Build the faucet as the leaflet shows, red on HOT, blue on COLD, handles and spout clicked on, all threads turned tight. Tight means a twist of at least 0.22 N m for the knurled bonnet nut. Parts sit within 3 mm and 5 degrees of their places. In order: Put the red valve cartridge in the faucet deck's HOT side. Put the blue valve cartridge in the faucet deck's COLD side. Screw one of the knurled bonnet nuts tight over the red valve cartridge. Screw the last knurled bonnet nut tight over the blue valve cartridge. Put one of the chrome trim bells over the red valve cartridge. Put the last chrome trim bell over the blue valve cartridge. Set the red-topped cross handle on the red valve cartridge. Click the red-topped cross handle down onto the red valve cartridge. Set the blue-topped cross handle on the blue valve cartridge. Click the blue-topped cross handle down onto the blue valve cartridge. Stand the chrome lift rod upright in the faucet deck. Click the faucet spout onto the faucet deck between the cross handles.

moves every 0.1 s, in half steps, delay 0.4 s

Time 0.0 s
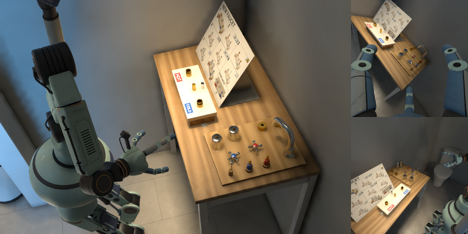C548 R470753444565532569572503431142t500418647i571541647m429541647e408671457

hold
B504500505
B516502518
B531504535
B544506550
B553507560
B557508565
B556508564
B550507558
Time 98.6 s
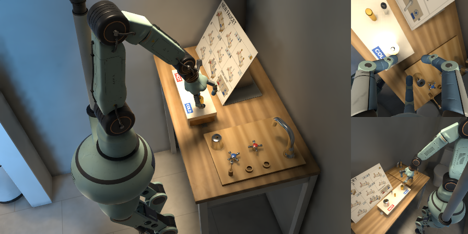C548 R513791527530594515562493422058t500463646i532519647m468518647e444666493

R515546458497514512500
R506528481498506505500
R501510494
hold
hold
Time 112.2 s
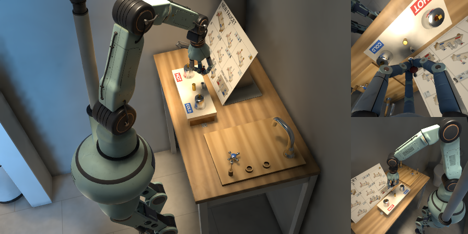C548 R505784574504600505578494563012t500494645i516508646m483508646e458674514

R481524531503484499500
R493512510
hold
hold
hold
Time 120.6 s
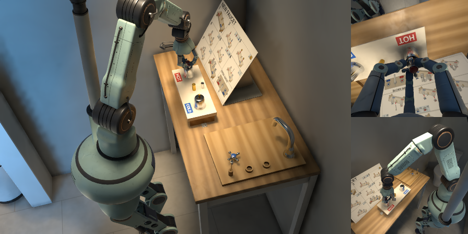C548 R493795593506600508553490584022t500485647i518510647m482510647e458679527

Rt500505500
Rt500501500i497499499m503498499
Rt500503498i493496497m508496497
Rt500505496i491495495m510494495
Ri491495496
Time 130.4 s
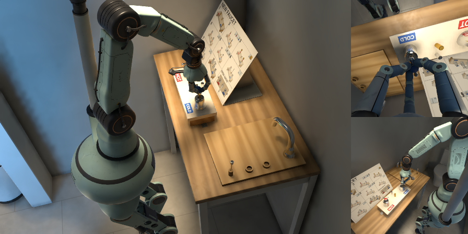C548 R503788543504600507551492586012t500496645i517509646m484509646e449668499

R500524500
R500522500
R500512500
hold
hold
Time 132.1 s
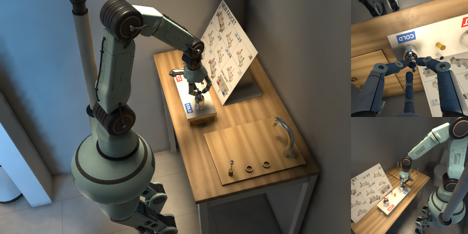C548 R505790544503600503552496586030t500481646i522513646m478512646e454670503

Rt500505500i496498500m504498500
Ri496498500
Rt500505500i496498500
Rt500505500i495497500m504498500
Rt500505500m504498500
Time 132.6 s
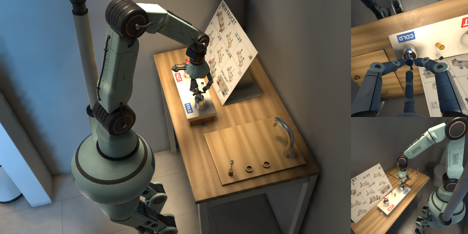C548 R505789545500600500552500586027t500479647i519511647m481510646e455670504

Rt500505500i495497500
Rt500505500i495497500m504498500
Rt500505500i495497500m504498500
Rt500505500i495497500m504498500
Rt500505500i495497500m504498500
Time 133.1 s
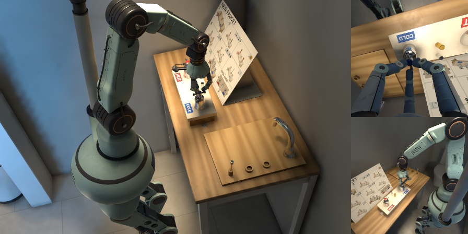C548 R505789545500600500552500586012t500487647i512507647m487508646e455670504

R500502500m504497500
R500508500m504497500
R500514500i497498498
R500518500502500501500t500506497i492495496m505497497
R499524497
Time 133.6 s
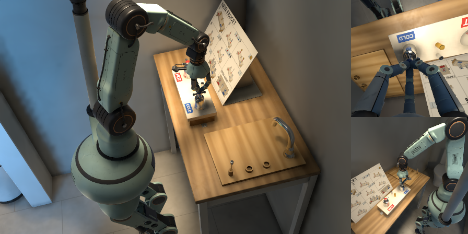C548 R505789545500600500552500586001t500493647i507505648m492505647e455670504

R499530497t500523485i472484478m525486479
R500534500t500537470i458475453m540477455
R503538499t500543456i454472432m544474436
R504540500t500542458i455472433m543475439
R504540500t500541459i455472434
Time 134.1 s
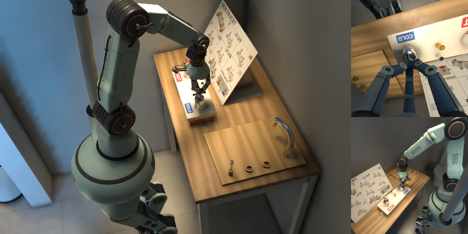C548 R505791545500600501552499586000t500493648i506504647m492504647e455670504

R505538498t500541461m542475441
R505528498i455472436
R505516498
R505504498
R505492498
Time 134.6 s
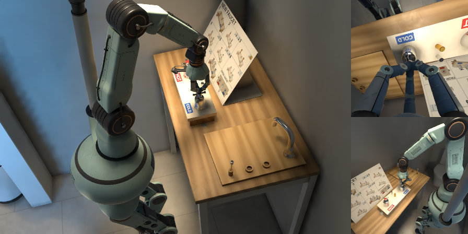C548 R505791545500600501552499586000t500496645i505505645m496504644e456670504

R505490498
hold
hold
hold
R497500497501500498500t500537467i458474445m540476449
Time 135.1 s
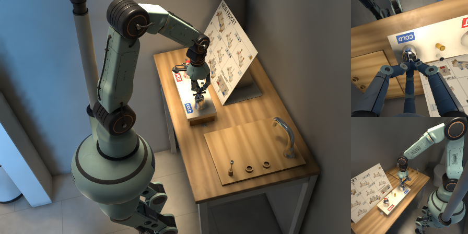C548 R506790545500600501552500586000t500496645i504504645m495504645e455670504

R495500496504500495500t500518486i474483475m524485477
R496500494505500494500t500491499i504500497m496502498
R495502491507500494500t500480501i517507501m484509502
R495502491507500494500m485510503
R495500491508500493500
R494500493505500494500t500496501
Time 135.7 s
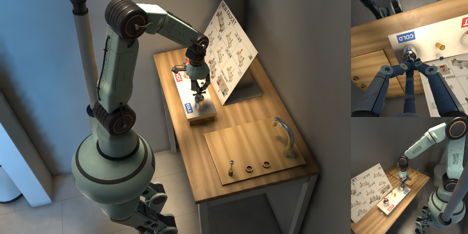C548 R505790545502600503552497586000t500495645i505504646m495503645e453669502

R495502496504500495500i502502500
R498512499i500501500
R498522499
R500524500t500501500i499500500m501499500
R500520500
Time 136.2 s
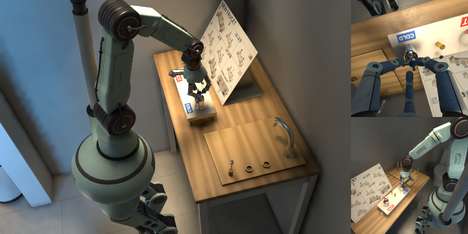C548 R504790543508599508551489585032t500476646i521511647m480512647e449668499

R500512500
hold
hold
hold
Rt500504500i496498500m505497500
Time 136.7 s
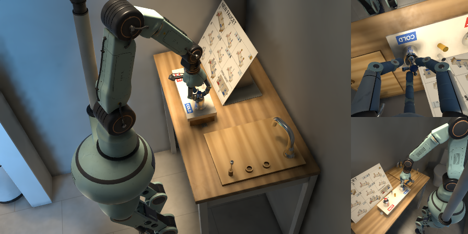C548 R504795543508599509551488585030t500477646i520512646m480512647e452669501

hold
Rt500505500
Rt500505500i500500501m501500499
Rt500504500i500501500m500500499
Rt500504500
Rt500504500i500500499
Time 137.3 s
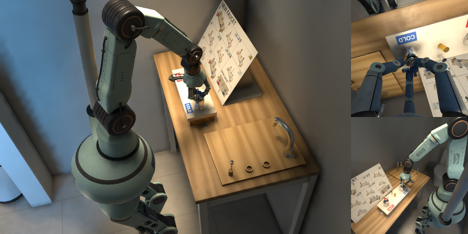C548 R504795543508599509551488585024t500481646i518510647m483510648e452669501

Rt500504500
Rt500504500
Rt500504500
Rt500505500
Rt500505500
Rt500505500
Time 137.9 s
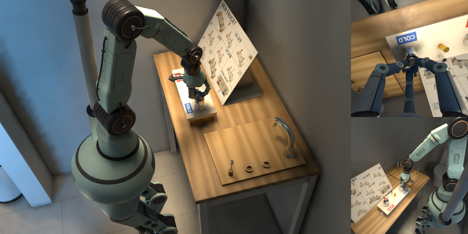C548 R504795543508599509551488585020t500488646i518511646m482510647e452669501

Rt500501499i497499499m504498498
Rt500503497i493496497m508495496
R500500500t500501498i495497498m506497497
Rt500502498i495497498m507497497
R498496499t500503498i494497497m507497497
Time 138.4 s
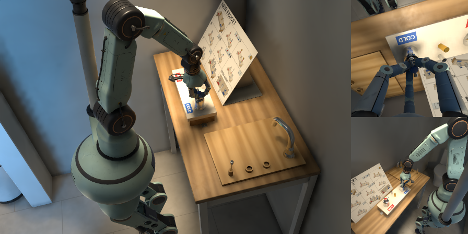C548 R504795543508599509551488585016t500494646i518510646m482510647e452669501

R498494499m508497497
R500492500
Rt500502499m508497497
hold
hold
hold
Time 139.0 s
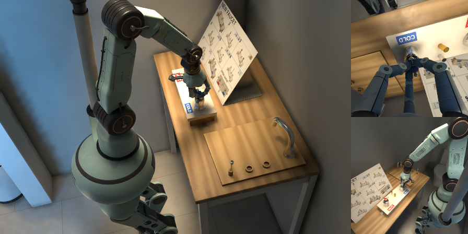C548 R504795543508599509551488585012t500495645i517508645m483508646e452669501

R500498500t500501500i498500500m503500499
Rt500499500i500501500m500501500
R500496500t500498500i502501500m498501500
R500492500501500498500t500495500i504503500m496503500
R502478495502502496500t500487501i507504501m494504501
R504464482505506494500t500487502i504503502m497503501
R514460449511516481500t500489502i500501502m499501501
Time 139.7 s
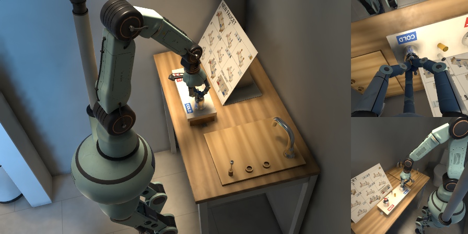C548 R504794542508599509551488585011t500495645i516508645m484507646e451669500

R525464415517526468500t500494501
R532476391514532465500m501500500
R538486383508536468500
R542494378503538479500
R545500377498538490500
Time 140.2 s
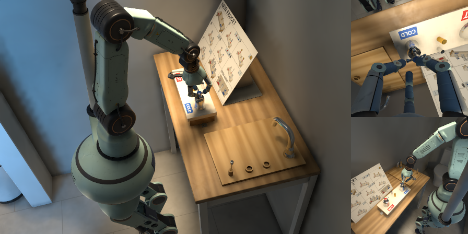C548 R507786535520597514556477579028t500480646i521511647m480511646e438665491

R544508375496538498500
R544514375497538503500
R546518374498538514500
R548524375500538529500
R546532385503534543500
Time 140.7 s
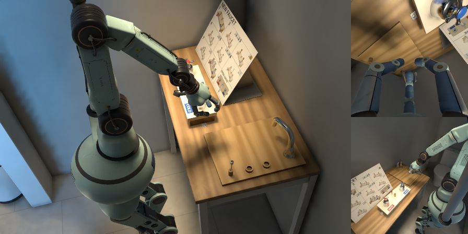C548 R518783503543590508573460556028t500478646i519511647m481511647e431665490

R541540396505530553500
R529544425505522546500
R518544455503514532500
R506526481501506513500
hold
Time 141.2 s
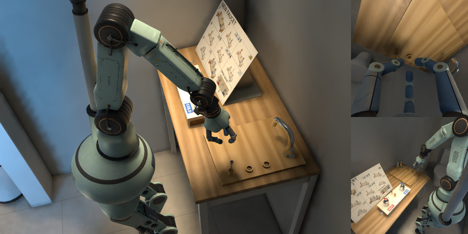C548 R529789471520598499594481528028t500478646i519511647m481511646e459670486

R499500502500500500500
hold
hold
R501510498
R501518498498500499500
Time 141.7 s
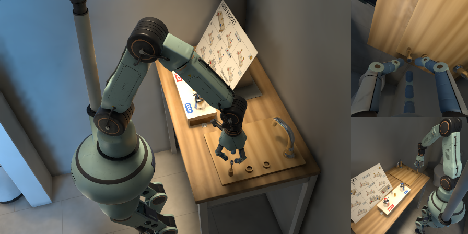C548 R531796462500600500598500520028t500478646i519511647m481511646e470675482

R501526498
R501530498
R500530500
R500524500
R500512500
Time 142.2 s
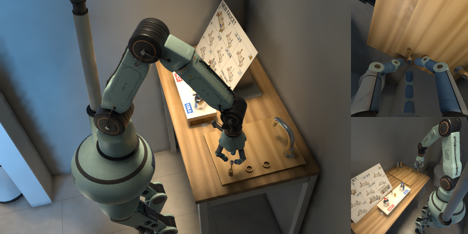C548 R532799462500600500598500520028t500478646i519511647m481511646e473676482

R500504500
hold
hold
Rt500505500i495498500m504498500
hold
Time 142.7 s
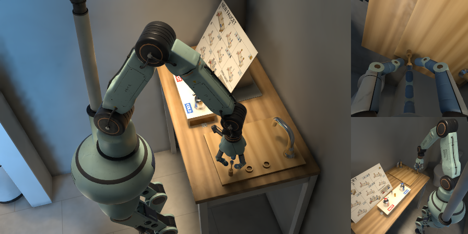C548 R532805462500600500598500520028t500478646i519511647m481511646e476678481

Rt500505500i495498500m504498500
Rt500505500i495497500m504498500
Rt500505500i495497500m504498500
Rt500505500i495497500m504498500
Rt500505500i495497499m504498500
Rt500501499i498498498m502499499
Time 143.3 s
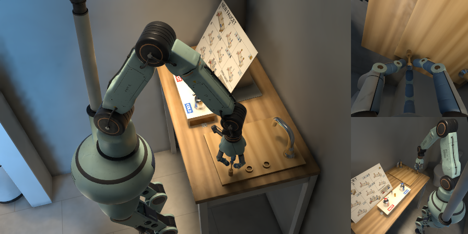C548 R532805462500600500598500520017t500484647i514508647m485509647e476678481

Rt500504497i493496495m507496496
Rt500508495i488493493m512493493
R500498500t500511495i485492492m514492492
R500482500t500510495i486493492
R500464500
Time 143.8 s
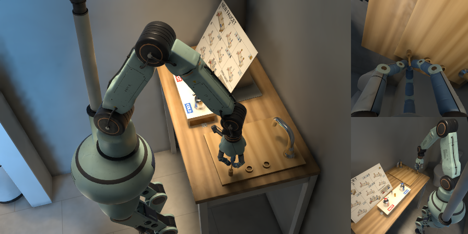C548 R532805462500600500598500520010t500487647i511506647m488507647e476678481

R500458500
R499456502
R498450514500496500500
R495444531500488500500
R489444559499476502500
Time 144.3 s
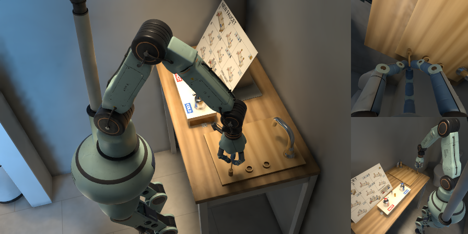C548 R532799462500600500598500520008t500489646i510506646m488507646e472676482

R484446585499468502500
R481454599502462501500
R479460605502460501500
R478466606502460501500
R478470606502458501500
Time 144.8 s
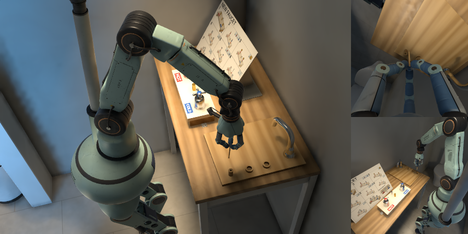C548 R529784474500600499594500535008t500489646i510506646m488507646e460671488

R479474609502456501500
R479478609502458501500
R478480611502458501500
R478484611502458501500
R480488612502458501500
